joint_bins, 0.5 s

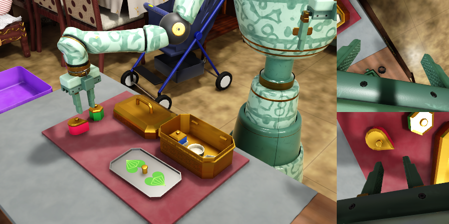R joints 26 22 77 67 123 116 19, 224 -665 110, 1 2 -100, -70 71 1, 36. L joints 90 10 -91 105 123 -109 130, 348 -23 356, 0 0 -100, 0 100 0, 110. Torso joints 477. Base. Camera 1198 -446 750, -82 3 -57, 4 100 -1

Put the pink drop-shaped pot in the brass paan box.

138 152 144 81 131 93 176 83 128 128 128 128 128 128 128 255 128 128 128 128
